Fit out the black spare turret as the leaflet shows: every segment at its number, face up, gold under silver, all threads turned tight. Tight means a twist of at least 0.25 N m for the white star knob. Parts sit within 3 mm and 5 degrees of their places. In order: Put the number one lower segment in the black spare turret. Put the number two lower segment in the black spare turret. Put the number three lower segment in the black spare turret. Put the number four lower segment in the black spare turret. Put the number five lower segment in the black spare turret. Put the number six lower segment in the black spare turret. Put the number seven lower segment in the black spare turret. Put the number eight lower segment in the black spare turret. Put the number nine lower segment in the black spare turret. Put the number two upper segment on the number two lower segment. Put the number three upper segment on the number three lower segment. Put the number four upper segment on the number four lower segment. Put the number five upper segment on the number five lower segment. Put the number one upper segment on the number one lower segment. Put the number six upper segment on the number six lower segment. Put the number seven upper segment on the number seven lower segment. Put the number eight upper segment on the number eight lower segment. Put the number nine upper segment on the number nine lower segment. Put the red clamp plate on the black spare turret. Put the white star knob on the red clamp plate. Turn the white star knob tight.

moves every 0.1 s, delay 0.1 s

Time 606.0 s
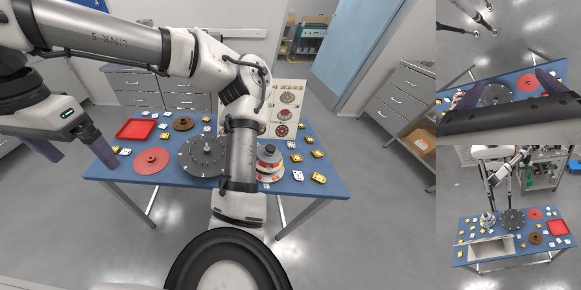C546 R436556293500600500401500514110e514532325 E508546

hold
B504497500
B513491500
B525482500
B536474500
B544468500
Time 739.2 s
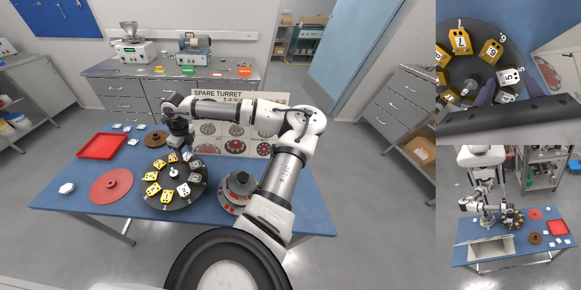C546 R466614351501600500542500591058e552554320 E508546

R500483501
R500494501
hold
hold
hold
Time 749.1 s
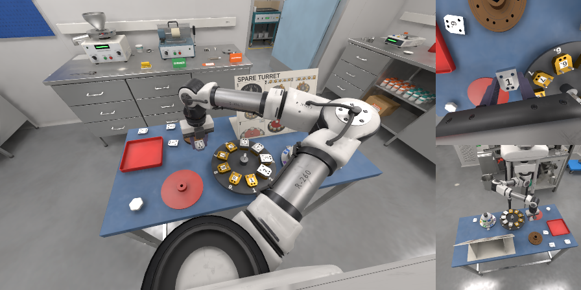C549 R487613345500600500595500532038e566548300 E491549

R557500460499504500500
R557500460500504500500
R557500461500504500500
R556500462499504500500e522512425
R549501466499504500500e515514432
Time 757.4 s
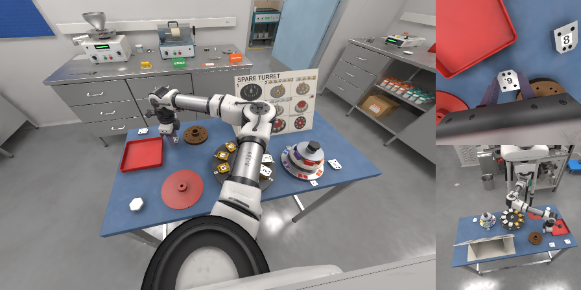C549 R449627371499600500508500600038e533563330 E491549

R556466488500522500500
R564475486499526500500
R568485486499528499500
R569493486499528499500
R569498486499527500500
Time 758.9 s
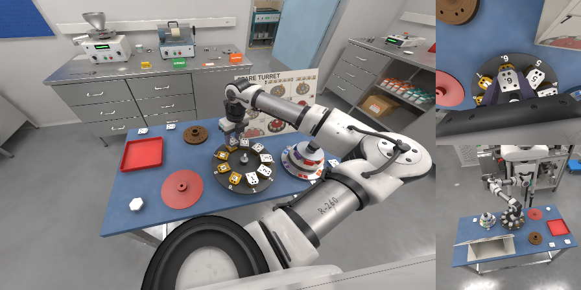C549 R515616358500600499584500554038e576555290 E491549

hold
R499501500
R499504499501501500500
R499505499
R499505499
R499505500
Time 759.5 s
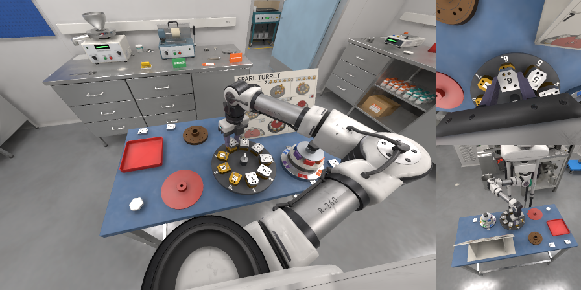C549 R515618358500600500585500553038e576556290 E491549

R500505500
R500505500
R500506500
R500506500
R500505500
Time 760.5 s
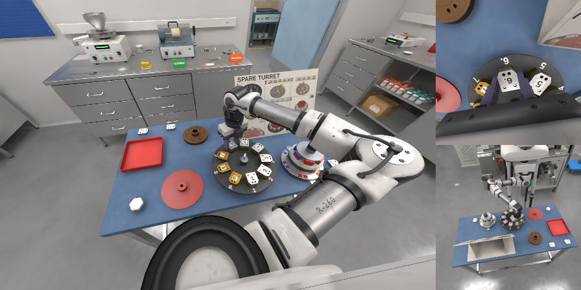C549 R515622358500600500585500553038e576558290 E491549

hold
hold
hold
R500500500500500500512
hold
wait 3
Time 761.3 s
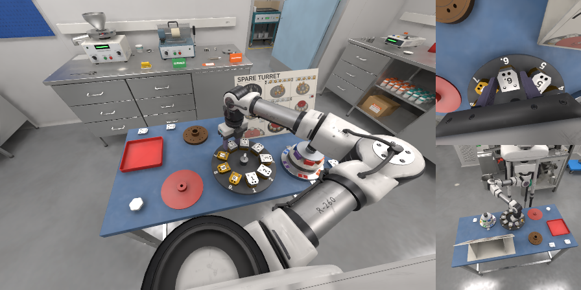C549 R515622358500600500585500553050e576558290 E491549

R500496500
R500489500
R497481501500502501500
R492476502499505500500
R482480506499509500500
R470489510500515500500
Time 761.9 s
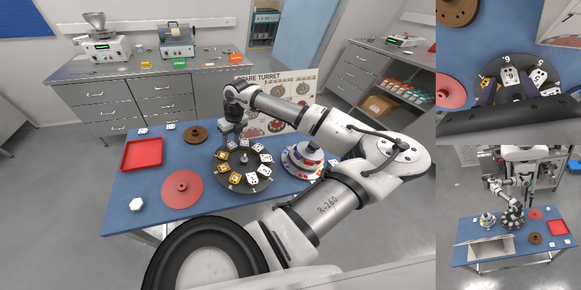C549 R512613358500600500587500549050e573553293 E491549

R457497514500522500500
R447500518500527500500
R440500520500530500500
R438500520500531500500
R438500520500532500500
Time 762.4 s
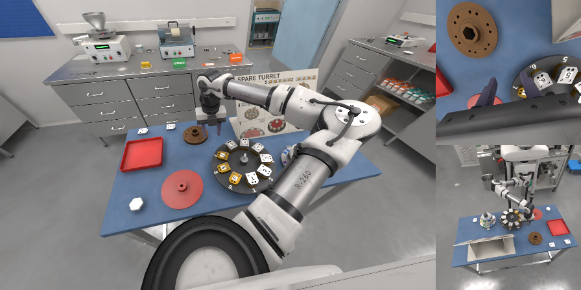C549 R486612367500600500600500506050e555547312 E491549

R439500520500532500500
R438500520500532500500
R438500520500532500500
R438500520500532500500
R438500521500532500500
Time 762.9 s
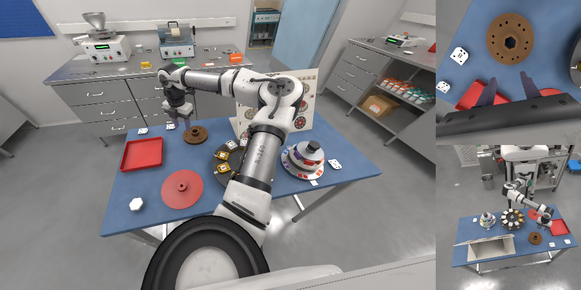C549 R453612377500600499586500449050e526546329 E491549

R438502521501532500500
R438505521501531500500
R439512520500531500500
R439522520500531500500
R445530519501529500500
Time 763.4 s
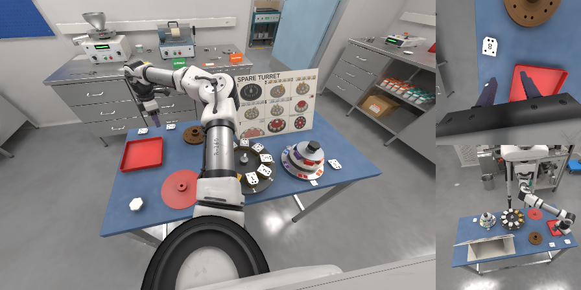C549 R423614386500600499550499413050e498550335 E491549

R453534516501525500500
R466529512501518500500
R478520508501511500500
R490511505501506500500
hold
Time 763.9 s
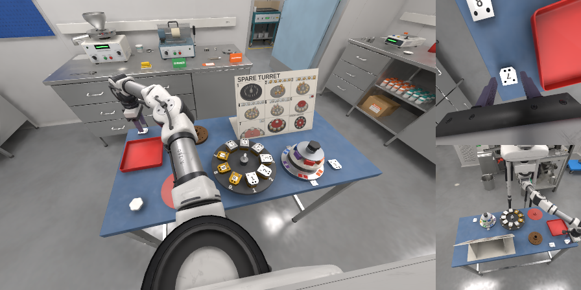C549 R401628393500600500511500401050e467565332 E491549

R500501501
R500500501500500500500
hold
hold
R501501500
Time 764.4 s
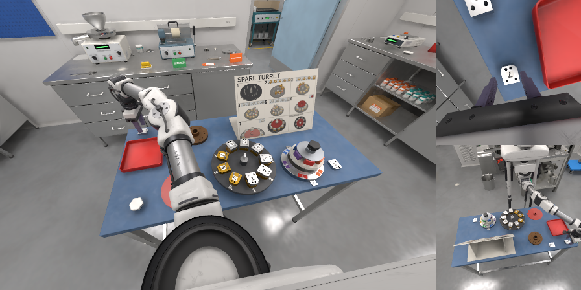C549 R400628394500600500510500401050e467565332 E491549

R500505498500499500500
R500510497
R500514498500499500500
R500514500
R500510500
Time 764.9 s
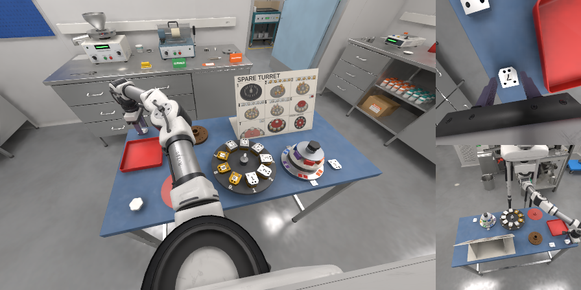C549 R400633393500600500512500401050e468567333 E491549

R500506500500500500478
hold
hold
hold
hold
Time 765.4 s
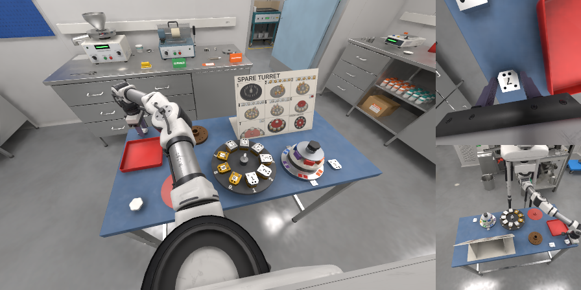C549 R400635393500600500512500401045e468568333 E491549

R500500500
hold
hold
R500496500
R501490499501499500500
R506480497501495500500
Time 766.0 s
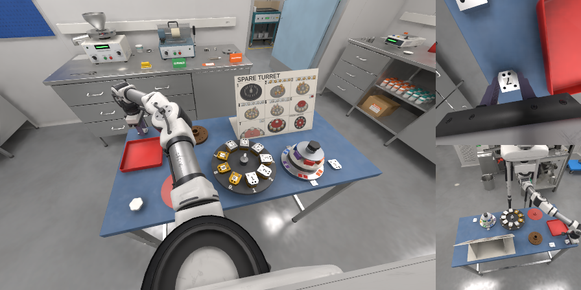C549 R400634393500600500512500401038e468567333 E491549

R514471494500490500500
R527463488500480500500
R539461481500471500500
R551466476499462500500
R559474472499456500500
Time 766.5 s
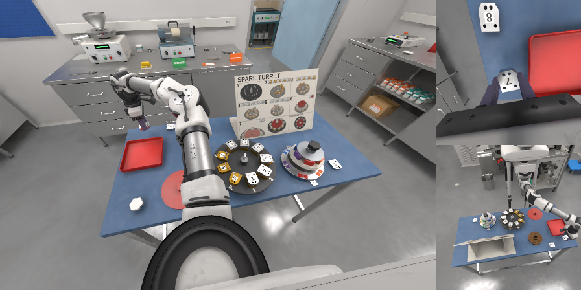C549 R413618387500600501545501411038e492552335 E491549

R563485471499453500500e574484492
R563492470499453499500e571493488
R563497470499453499500e568497483
R563499470499453500500
R563500470499453500500
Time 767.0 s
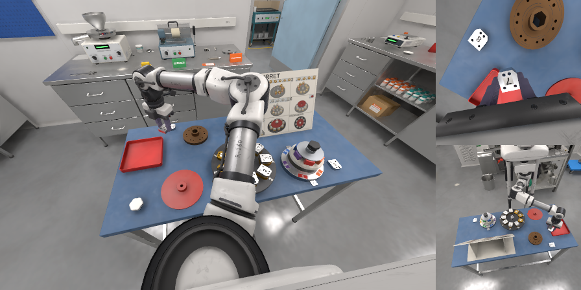C549 R446612372500600501597500474038e530546327 E491549

R563500471499452500500
R562500471500452500500
R562499471500453500500
R563499470499453500500
R562500471499454500500
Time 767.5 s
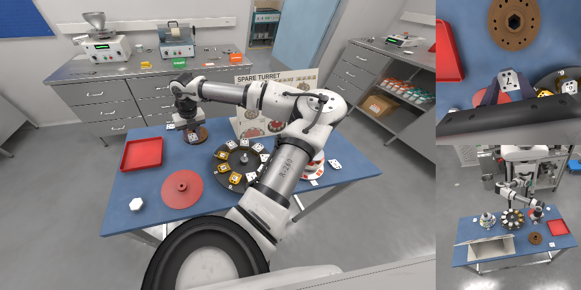C549 R480612357500600501582499557038e561550308 E491549

R555501475499458500500
R546503479500465500500
R532506485500475500500
R520508491500485500500
R509506496499493499500
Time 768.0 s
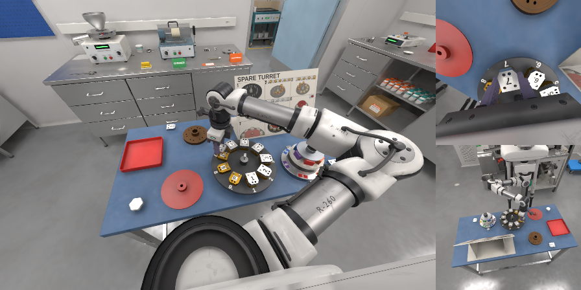C549 R503614346500600501534499594038e576557289 E491549

hold
R500500500500500500500
hold
hold
R500502500
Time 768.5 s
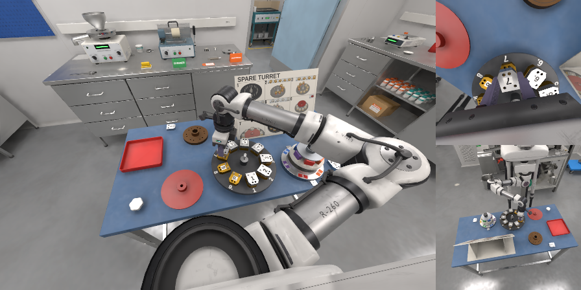C549 R505616345500600500530500595038e577558289 E491549

R500504501
R501505501
R501505500501500499500
R500505500
R500505500
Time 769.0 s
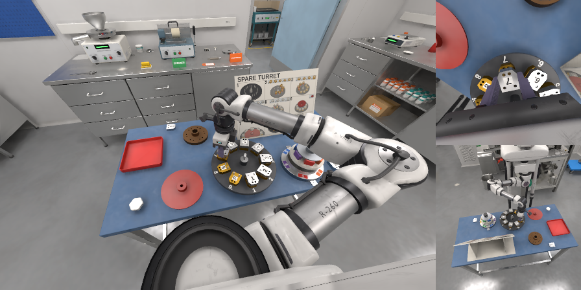C549 R505618345501600501531499595038e577559289 E491549

R500506500
R500506500
R500505500
R500505500
R500505500
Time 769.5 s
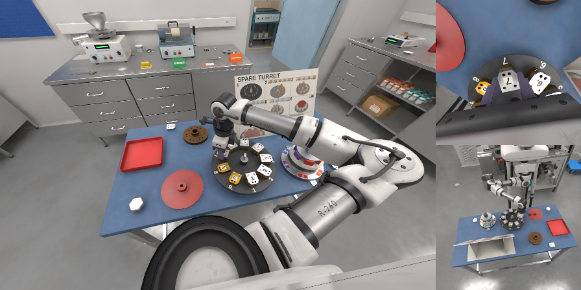C549 R505621345501600501531499595038e577560289 E491549

R500503500
R500500500
hold
hold
hold
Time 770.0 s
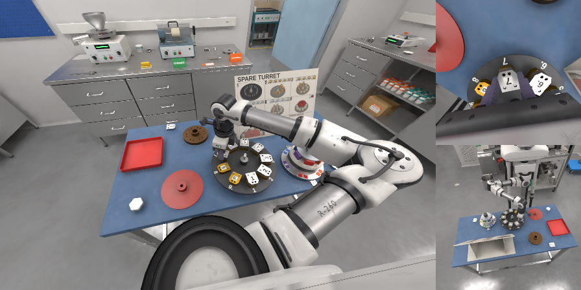C549 R505622345501600501531499595038e577560289 E491549

hold
hold
R500500500500500500512
hold
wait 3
R500496500499500501500
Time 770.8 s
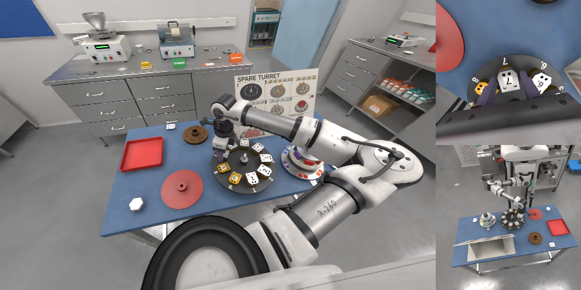C549 R505622345501600501531499595050e577560289 E491549

R500489500
R498481502499500500500
R494476505499499500500
R486480512500498500500
R477489519500496500500
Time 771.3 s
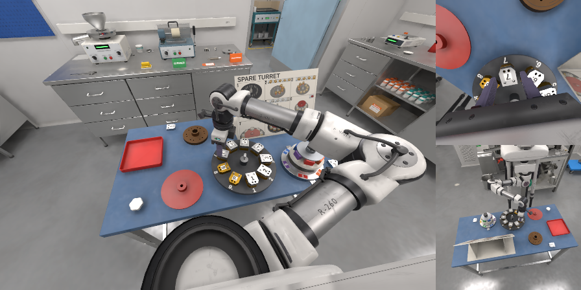C549 R502613348500600500529500596050e574556292 E491549

R467497528500494500500
R458500535500493500500
R453500539500492500500
R451500541500492500500
R451500542501491501500
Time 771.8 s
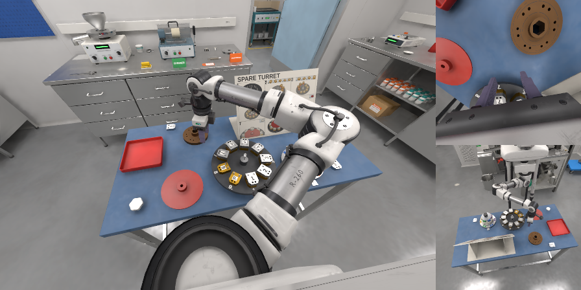C549 R480611366501600499517501599050e555556315 E491549

R451501542501491501500
R451503542501491500500
R450506542501491500500
R450513541501492501500
R452522541501492501500
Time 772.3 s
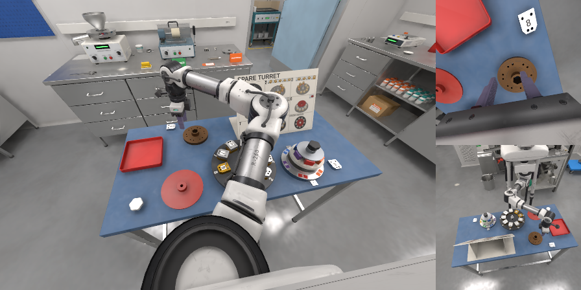C549 R454614387500600499501501600050e526559333 E491549

R456529537501492500500
R463532532501493500500
R473528524501495500500
R483519516
R491510509501499500500
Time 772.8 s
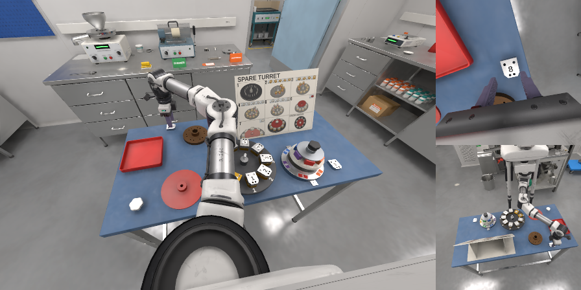C549 R436627402500600499490501600050e501568338 E491549

R497505503
hold
hold
hold
R499505499501499500500
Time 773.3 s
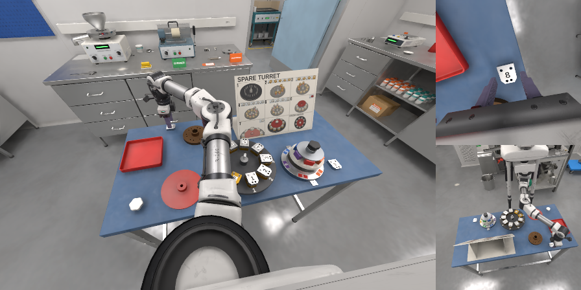C549 R436629402500600499490501599050e500569338 E491549

R499510498501498500500
R499514499
R500514500
R500510500
R500506500500500500478
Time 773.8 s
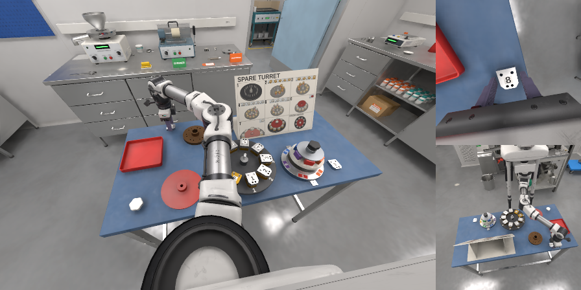C549 R435634402500600500488500599050e500572338 E491549

hold
hold
hold
hold
R500500500
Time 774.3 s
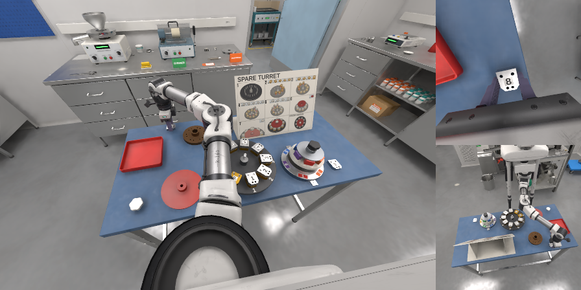C549 R435635402500600500488500599038e500572339 E491549

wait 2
R500496500
R501491499
R503482496500503500500
R507474492500509500500
R515466485500517500500
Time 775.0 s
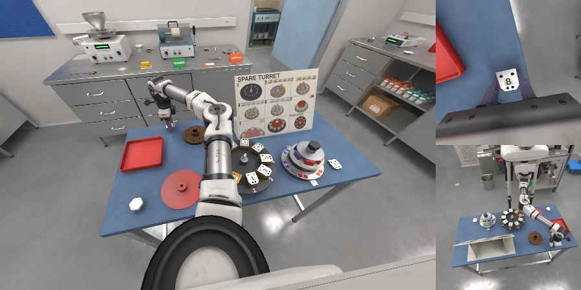C549 R436630401500600500491500600038e503569338 E491549

R523462477500526500500
R530466469500535500500
R535473464499541500500
R538483461499544500500
R538491460498545500500
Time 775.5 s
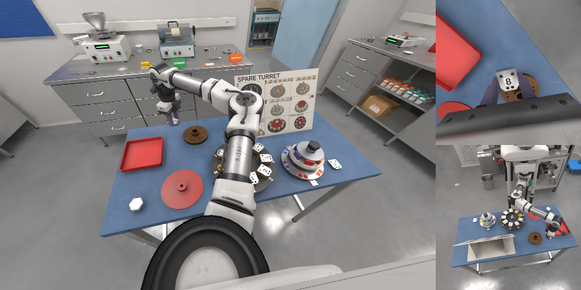C549 R450614387500600501548499588038e527557332 E491549

R538496460499545500500
R538499460499545500500e546490473
R539500460499545500500e544490470
R538500460499545501500e541487467
R538499460499545500500
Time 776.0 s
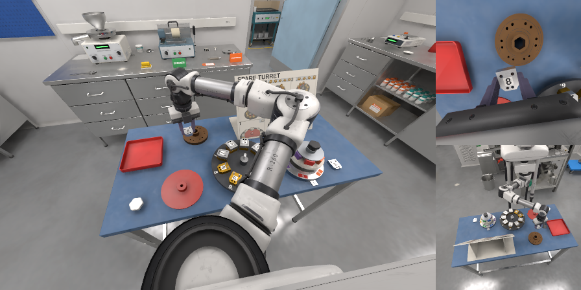C549 R471613366500600501597500525038e551550316 E491549

R538500460499545500500e536487461
R538500460499545500500e537501461
R538500461499545500500e536502458
R538500461499545500500
R537500462499544500500e529498452
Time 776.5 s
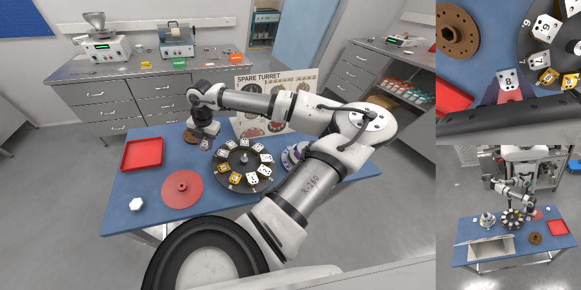C549 R491613345500600501584501446038e570546294 E491549

R532501466499539501500e527509456
R527503473499532501500e520507462
R518507481499522500500e512502473
R511508488499514500500
R505505495
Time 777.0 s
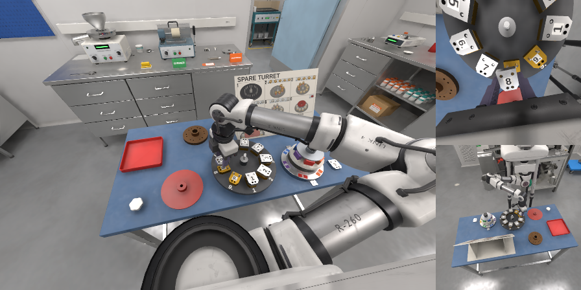C549 R505615331499600500541501409038e579548277 E491549

R502502499500502500500
R500500500
hold
hold
R500502500500500499500
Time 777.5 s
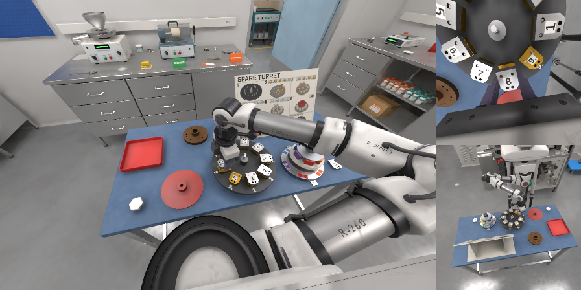C549 R506616330499600500538500408038e579548276 E491549

R500504499
R500505499501500499500
R500505500
R500506500
R500506500
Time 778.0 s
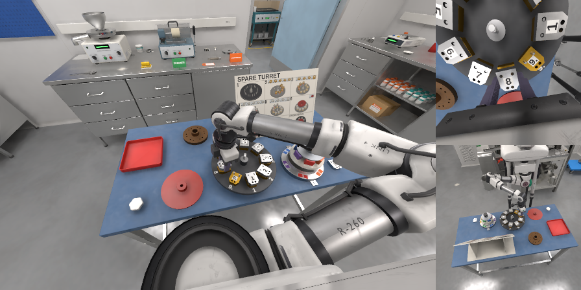C549 R506619330501600501538501407038e579549277 E491549

R500505500
R500505500
R500505500
R500505500
hold
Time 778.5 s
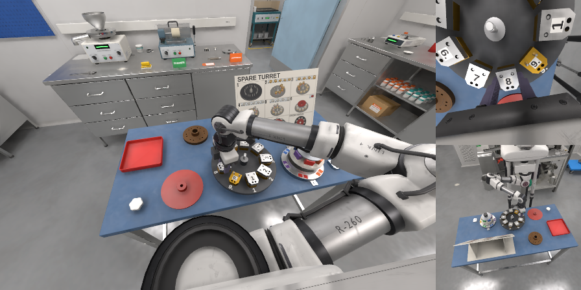C549 R506621330501600501538501407038e579550278 E491549

R500500500
hold
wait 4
R500500500500500500512
hold
hold
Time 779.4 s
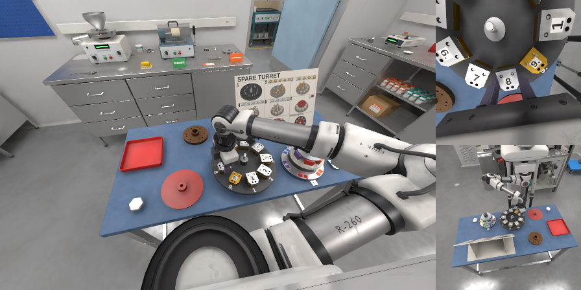C549 R506621330501600501538501408038e579550278 E491549

hold
hold
R500494500
R500485500499500499500
R505471500499499499500
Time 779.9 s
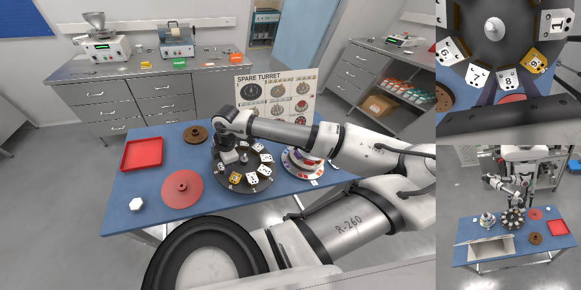C549 R506619330501600501538501407050e579548277 E491549

R512459501500496500500
R525457501500492501500
R538462500500488500500
R552476500500484500500e513514462
R562489499500481500500e514524461
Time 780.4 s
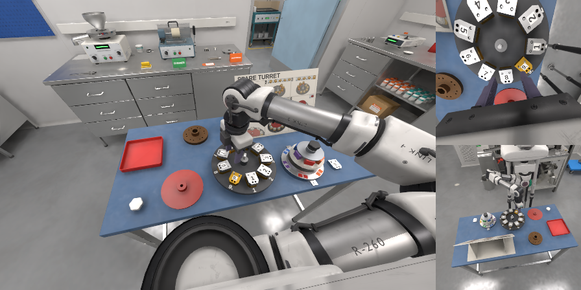C549 R518600330501600501550500414050e582547262 E491549

R567497497499479500500e513527460
R569500495499478500500e509525462
R568501494500478500500e502508462
R569501494500479499500e499501467
R569500495500479499500e498498472
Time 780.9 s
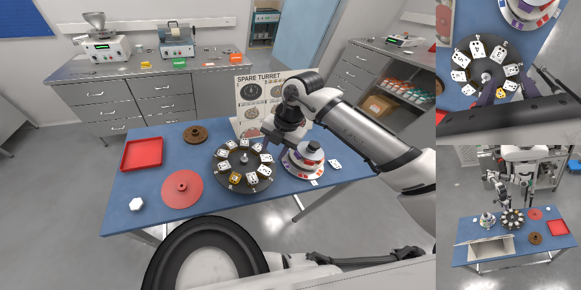C549 R554598328500600500579500439050e586555243 E491549

R569501497500478499500e497496480
R569501500500478499500
R569500502500479499500
R569504506500479500500
R568508510500478500500
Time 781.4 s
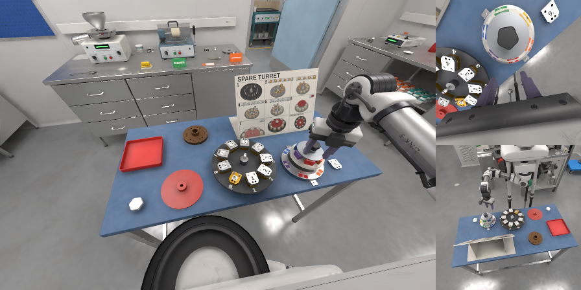C549 R590598328500600500597500474050e586557239 E491549

R566518515500478499500
R563528519501479499500
R554539520500482499500
R544547519500486499500
R529546514500490498500
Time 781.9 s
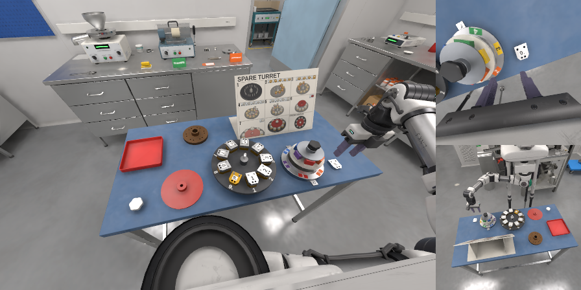C549 R621611336499600499599501510050e588566255 E491549

R516541509501494498500
R507530505
R502520502
R500510501
R500504500
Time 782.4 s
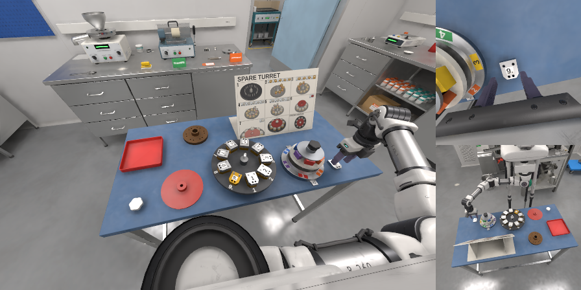C549 R627627340500600500598500518050e588573258 E491549

hold
hold
R501500502
R502500504
R502501505499499501500
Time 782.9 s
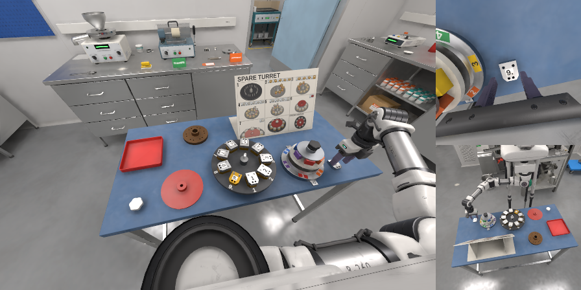C549 R628628340500600500598500517050e588573258 E491549

R502503505
R501508503500500500500
R500512501
R500513500
R500511500
